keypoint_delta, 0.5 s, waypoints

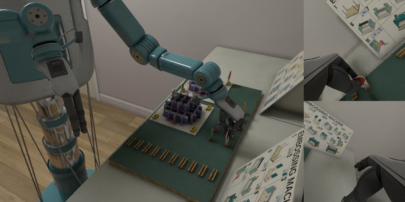R -193 381 504, 0 100 0, 48 0 -88, 96, tips 15 -12 123, 21 106 124, 4 106 125. L 251 628 713, -1 100 0, -86 -1 51, 0, tips 15 -39 124, 17 -52 126, 7 -44 71. Base. Camera 710, -1 56 83, 100 3 0

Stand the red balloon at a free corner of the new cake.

R500500500 L498448517500501499500500499t501490496i502509496m500500494
